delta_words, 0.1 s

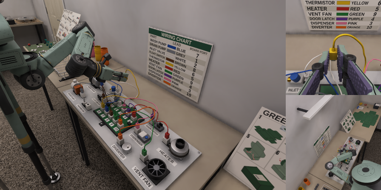R -91 401 747, 66 48 58, 66 0 -75, 15. Base. Camera 1450, 2 57 82, 100 -3 0

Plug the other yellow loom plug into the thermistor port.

R left 2 up 2 near 1 tipaway 0 close 15 B468514500
